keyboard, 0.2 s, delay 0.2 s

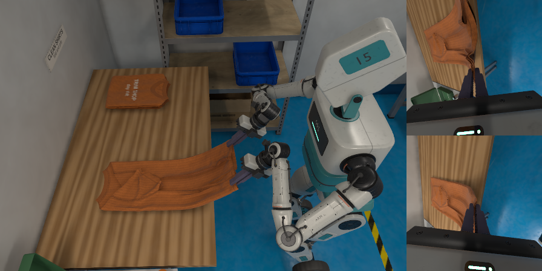R 99 1139 906, -59 81 -1, 81 59 2, 5. L 103 1140 707, -59 81 -1, 81 59 1, 6. Base. Camera 2071, -2 76 64, 100 2 0

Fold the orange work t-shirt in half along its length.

R> d13 r20 w1 l4 x5 L> d13 r19 l4
